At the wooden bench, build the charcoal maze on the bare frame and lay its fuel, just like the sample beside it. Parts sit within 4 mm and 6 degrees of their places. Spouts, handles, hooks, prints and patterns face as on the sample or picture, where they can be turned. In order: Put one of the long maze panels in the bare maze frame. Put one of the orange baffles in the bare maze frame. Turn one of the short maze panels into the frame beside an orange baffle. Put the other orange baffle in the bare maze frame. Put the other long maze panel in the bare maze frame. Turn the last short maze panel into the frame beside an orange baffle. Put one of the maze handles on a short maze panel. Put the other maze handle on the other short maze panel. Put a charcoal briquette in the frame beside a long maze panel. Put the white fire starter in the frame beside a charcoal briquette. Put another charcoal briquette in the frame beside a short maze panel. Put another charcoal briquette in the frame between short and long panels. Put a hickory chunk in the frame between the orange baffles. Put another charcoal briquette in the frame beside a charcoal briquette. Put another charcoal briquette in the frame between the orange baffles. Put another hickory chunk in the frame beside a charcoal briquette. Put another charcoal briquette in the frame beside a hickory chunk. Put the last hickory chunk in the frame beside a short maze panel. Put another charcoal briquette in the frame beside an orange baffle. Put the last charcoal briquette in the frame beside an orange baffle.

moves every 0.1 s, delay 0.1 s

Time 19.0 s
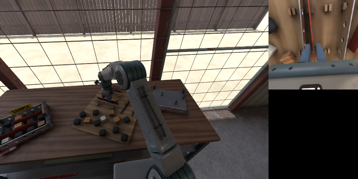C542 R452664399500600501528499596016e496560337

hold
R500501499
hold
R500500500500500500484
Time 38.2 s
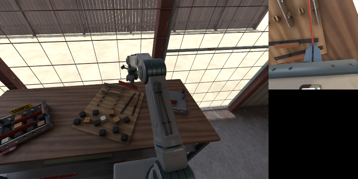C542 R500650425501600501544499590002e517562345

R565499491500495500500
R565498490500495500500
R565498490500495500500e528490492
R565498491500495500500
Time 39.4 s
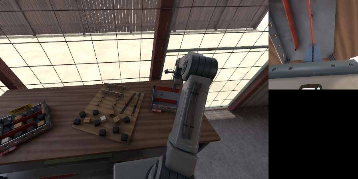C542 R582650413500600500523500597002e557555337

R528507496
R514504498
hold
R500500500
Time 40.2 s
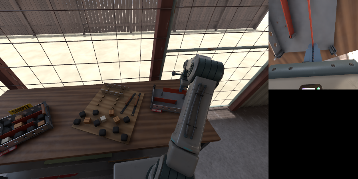C542 R593652411501600500521500598002e564558336

R500509500
R500511500
R500510500
R500512500
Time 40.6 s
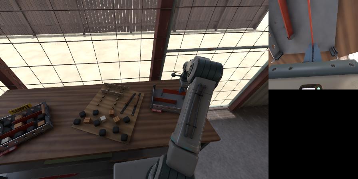C542 R593656411501600500521500598002e565559337

R500515500
R500517500
R499516500
R499513499
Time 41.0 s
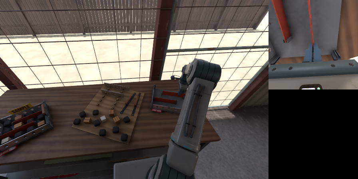C542 R593662411501600500521500598002e566562339

R500509499
R500504500
hold
hold
R500501500500500500511
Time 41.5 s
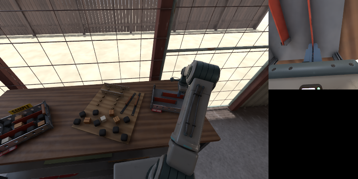C542 R593665411501600500521500598002e566563340

hold
hold
hold
R498495500
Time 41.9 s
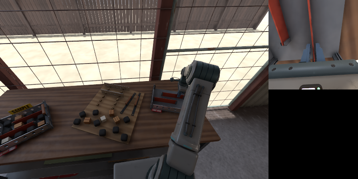C542 R593666411501600500521500598013e566563340

R495487501
R484483504
R470486508
R454490511500501500503
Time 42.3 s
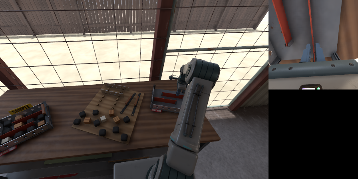C542 R588661413501600500521500598013e564561339

R442493514
R434494515500501500500
R432495516500501500500
R432495516500501500500
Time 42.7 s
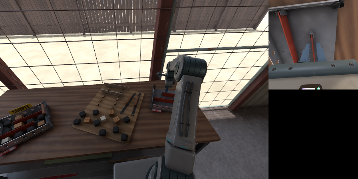C542 R563658418501600500523500597016e553558341

R433496516500501500500
R433496516500502500500
R432495516
R432495517500501500500
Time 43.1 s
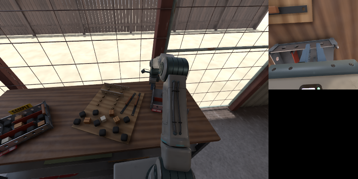C542 R534656426501600500525499597016e538560345

R433496517500501500500
R433497516
R433496516500501500500
R434497515500502500500
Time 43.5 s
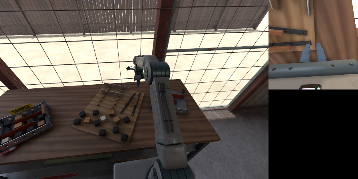C542 R505654433501600500526499597016e523568350

R438499515
R448502512
R462505510
R478505506
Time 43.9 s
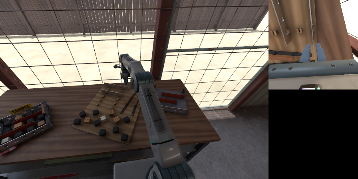C542 R481654438502600500528499596016e509584355

R491503503
hold
hold
hold
hold
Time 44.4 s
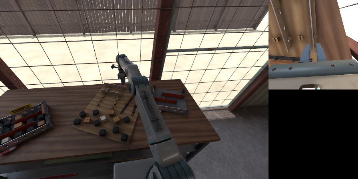C542 R477655440501600500528499596016e505591357

R501510500
R501519500
R500523500
R500520500
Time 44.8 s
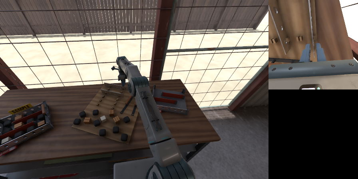C542 R477660440501600500528499596016e505592357

R500516500
R500512500
R500507500
hold
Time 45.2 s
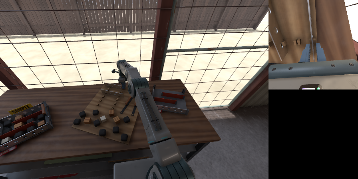C542 R477666440501600500528499596016e505594358

hold
R500499500500501500484
hold
hold
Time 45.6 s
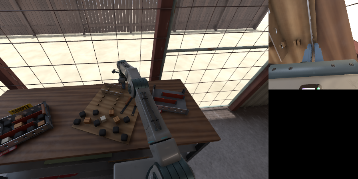C542 R477667440501600500529499596002e505595358

hold
hold
hold
R501487500
R503474500
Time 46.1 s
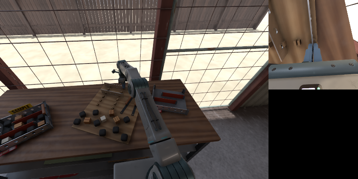C542 R477667440501600500528499596002e505595358

R512467499501500501500
R524469498
R541474497500499501500
R554480497
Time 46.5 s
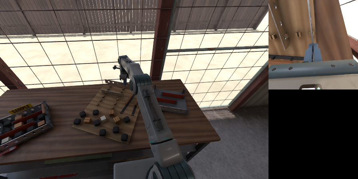C542 R481657439501600501528499596002e508586356

R562487496500499500500
R564492495500499500500
R565496494500499500500
R566497495500499500500
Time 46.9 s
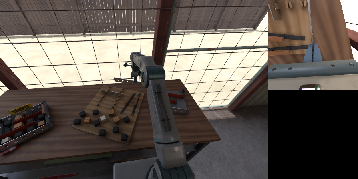C542 R507649437501600500527499596002e522573353

R566497495500499500500
R565497495e529492495
R565496495500499500500
R564497495
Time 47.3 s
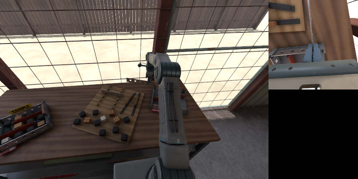C542 R535648435501600500525500597002e536567350

R565497495500499500500
R565497496
R565497495500499500500
R564498495500499500500
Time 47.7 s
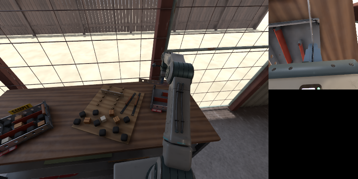C542 R563647433502600500524500597002e549568349

R561499495501499501500
R555501496501499501500
R542504497500499500500
R528506498
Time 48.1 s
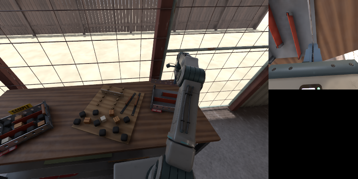C542 R589647431501600500522500598002e562573348

R513504499
R504501499
hold
hold
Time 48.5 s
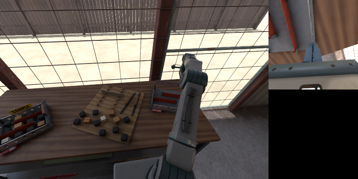C542 R596649430502600500521500598002e566577349

hold
hold
R500507500
R500514500
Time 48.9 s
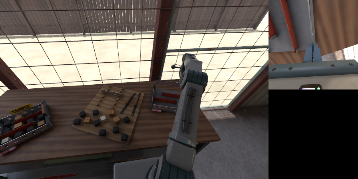C542 R596649430502600500521500598002e566577349

R500516500
R500513500
R500513499
R500515499
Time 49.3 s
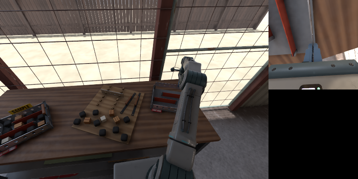C542 R597656430502600500521500598002e566579350

R500517500
R499518500
R499515500
R500510500
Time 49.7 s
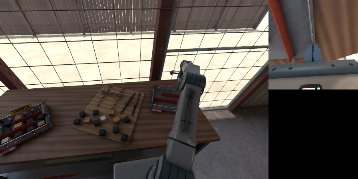C542 R596664430502600500521500598002e567582351

R500504500
hold
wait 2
R500501499500500500511
hold
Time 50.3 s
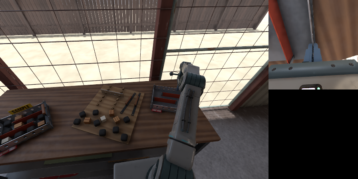C542 R597665430501600500521500598002e567583351

hold
hold
R500499500
R499489500
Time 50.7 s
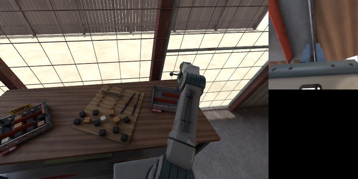C542 R597665430501600500521500598013e567583351

R498477500
R490470500
R479471499
R462476497
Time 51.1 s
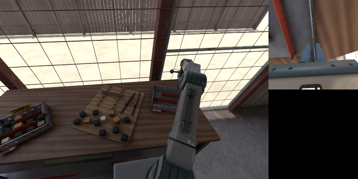C542 R595658430502600500521500598013e566579350

R447483495500501500503
R438491495
R435497495
R434500495499501500500
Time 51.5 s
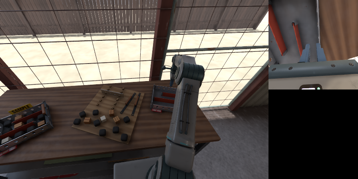C542 R575650429502600500522499597016e555566347

R434500494
R434501494500501501500
R435501495
R435501495500501500500
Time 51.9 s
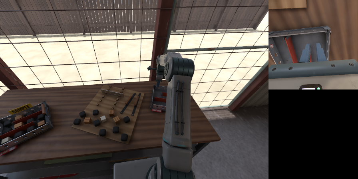C542 R547650426501600500524500597016e542560345

R435501495500502500500
R435501494
R435501494
R434501495500501500500
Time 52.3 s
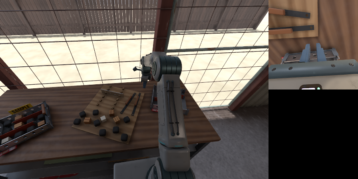C542 R522651424501600500525499597016e529558344

R434501495
R435502495500501501500
R436502495500501501500
R439503495500501500500
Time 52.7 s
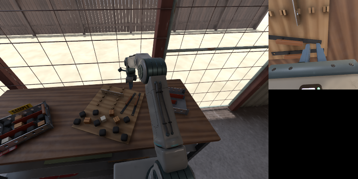C542 R491651422501600501527499596016e515561344

R443504495500501500500
R455507496
R468509497
R483506498
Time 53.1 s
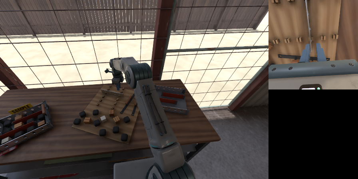C542 R467653420501600500528499596016e503568345

hold
R500500500
hold
hold
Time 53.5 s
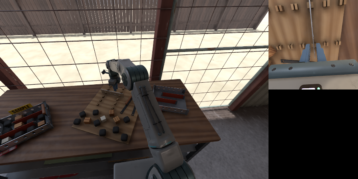C542 R462655420501600501528499596016e500570345

hold
R501509500
R501519500
R500523500e495508503
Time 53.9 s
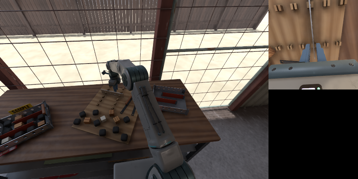C542 R462658420501600501528499596016e500570346

R500520500e494507502
R500516499e497506502
R501513500
hold
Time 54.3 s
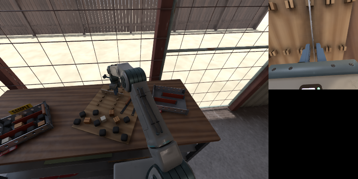C542 R462666420501600500528499596016e499574347

R500501500
R500499500500500500484
R500500500
hold
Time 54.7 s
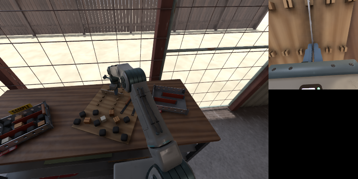C542 R462667420501600500528499596002e498574347

hold
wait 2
R501487500
R504473499
R514465497501502500500
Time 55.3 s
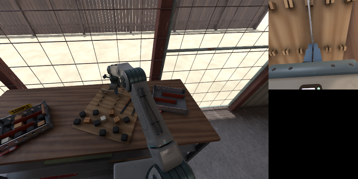C542 R463663420501600500528500596002e499574347

R528468494500504500500
R545475491500510500500
R558482488500516500500
R566489486500521500500
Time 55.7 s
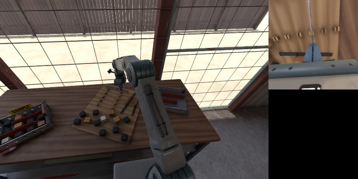C542 R477652417501600501538499592002e506562342

R567494486500523500500
R568497486500523500500
R567497486500523500500
R568497485500523500500
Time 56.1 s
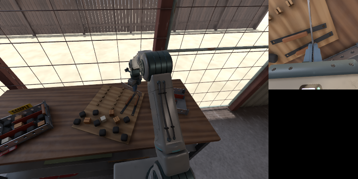C542 R506649410501600501566499575002e518550335

R567497486499523500500
R567497486499523500500
R567497486500523500500
R568497486501523500500
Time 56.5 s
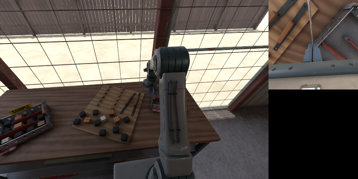C542 R534649404501600500588499548002e528544330

R568497486500523500500
R568498486500523500500
R567498486500523500500
R568497486500523500500
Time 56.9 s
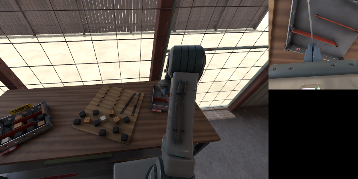C542 R563648398501600500599499515002e538542328

R567498486500522500500
R564500487500519500500e521507504
R558501488501515499500
R544504490500509499500
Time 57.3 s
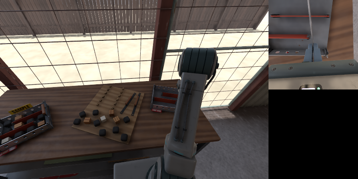C542 R591647392500600500599500485002e548544329

R531506493500504500500
R516505497
hold
hold
